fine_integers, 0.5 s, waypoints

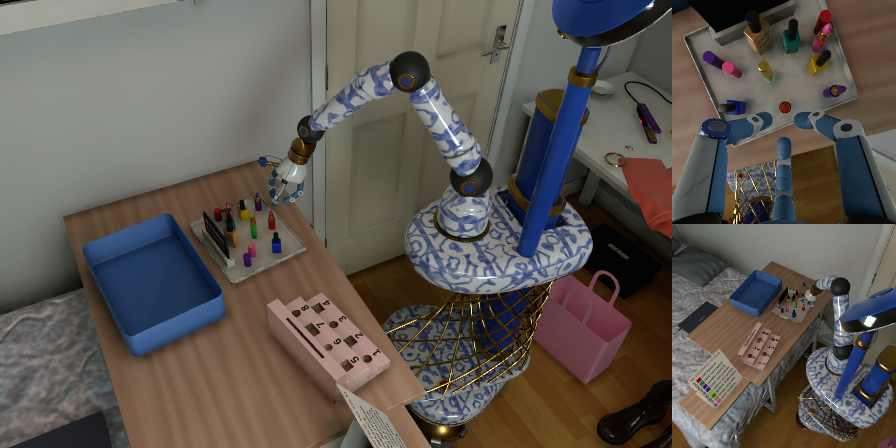R 534 -238 120, 40 -3 -92, -53 -82 -20, 29, tips 0 -24 145, 19 11 144, -19 11 144. Base. Camera 796 1110 1326, -22 -69 -69, -95 30 2
53398,-23771,11970,-28498,9013,-6032,2892,0,-2352,14482,1936,1110,14441,-1858,1090,14408,0,0,0

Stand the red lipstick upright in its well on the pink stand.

53293,-23830,10014,-28522,9040,-5978,3773,0,-2654,14681,2302,1310,14669,-2373,1302,14692,1,10,0
